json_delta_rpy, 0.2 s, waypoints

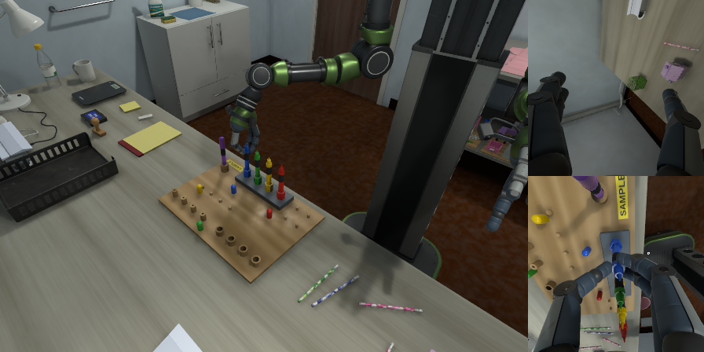R 386 -437 142, -2 1 -100, -99 14 2, 6, tips 0 -12 144, 12 9 145, -12 13 147. L 546 222 406, 86 0 -51, -51 0 -86, 126, tips 0 75 145, 12 -74 147, -12 -74 147. Base. Camera 1047 142 775, -60 -46 -65, -60 80 -1

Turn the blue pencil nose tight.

{"right": {"position": {"x": 1.1, "y": -0.3, "z": 1.3}, "rotation": {"roll": -0.5, "pitch": -0.8, "yaw": -19.4}, "grip": 0.00, "thumb": {"thumb_x": 0.0, "thumb_y": 6.8, "thumb_z": -2.8}, "index": {"index_x": 0.0, "index_y": -1.9, "index_z": -0.7}, "middle": {"middle_x": 0.0, "middle_y": -7.7, "middle_z": -2.8}}, "left": {"position": {"x": -0.4, "y": 0.0, "z": 0.3}}, "base": {"forward": 0.2, "left": 0.0, "turn_left": 0.0}}
